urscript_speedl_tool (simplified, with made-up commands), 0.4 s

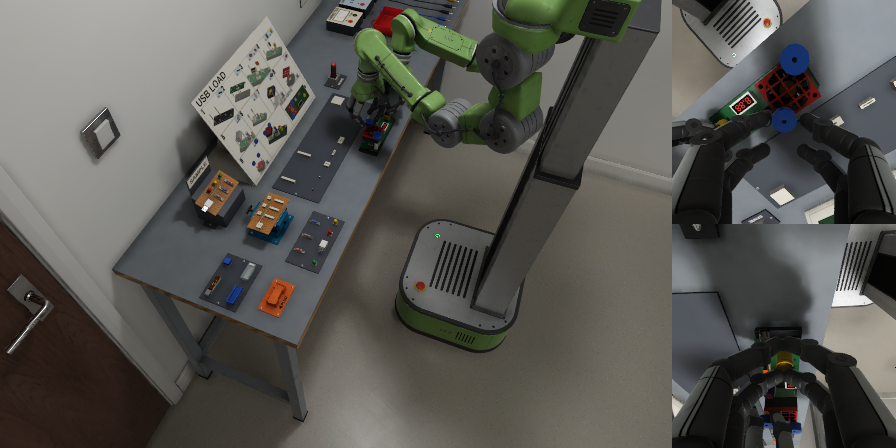R 161 1093 1227, -15 94 -32, 92 1 -40, 0, tips 18 -7 146, 18 6 146, -18 5 145, -18 -8 145. L 86 1064 1157, 1 100 0, -88 1 -48, 30, tips 19 23 146, 18 -23 147, -18 -22 146, -18 22 146. Base. Camera 1997, 0 81 58, 100 1 0

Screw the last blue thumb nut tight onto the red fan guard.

right: speedl(in_tool([0.000, 0.000, 0.000, 0.00, 0.00, 0.00]), a=5)
right: rq_move(255)
right: set_thumb([0.000, 0.000, 0.000])
right: set_index([0.000, 0.000, 0.000])
right: set_middle([0.000, 0.000, 0.000])
right: set_ring([0.000, 0.000, 0.000])
left: speedl(in_tool([0.014, 0.032, 0.000, 0.00, 0.00, -2.09]), a=5)
left: rq_move(193)
left: set_thumb([0.000, 0.000, 0.000])
left: set_index([0.000, 0.000, 0.000])
left: set_middle([0.000, 0.000, 0.000])
left: set_ring([0.000, 0.000, 0.000])
set_base([0.000, 0.000, 0.000])
